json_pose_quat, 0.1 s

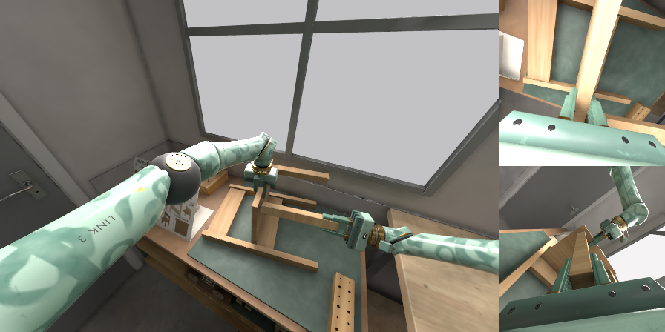R 461 -223 265, 26 97 -1, 36 -8 93, 32. L 572 -10 271, 2 0 -100, -23 -97 0, 20. Base. Head 3 36. Camera 119 4 737, 80 5 -59, 6 -100 0
{"right": {"position": [0.461, -0.223, 0.265], "rotation": [0.041, -0.222, -0.676, -0.701], "gripper": 0.032}, "left": {"position": [0.572, -0.010, 0.271], "rotation": [0.001, -0.993, 0.116, -0.011], "gripper": 0.020}, "base": [0.000, 0.000, 0.000], "head": [0.059, 0.635]}

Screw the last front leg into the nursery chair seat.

{"right": {"position": [0.463, -0.221, 0.267], "rotation": [0.084, -0.268, -0.658, -0.698], "gripper": 0.000}, "left": {"position": [0.573, -0.011, 0.270], "rotation": [0.002, -0.993, 0.117, -0.011], "gripper": 0.000}}
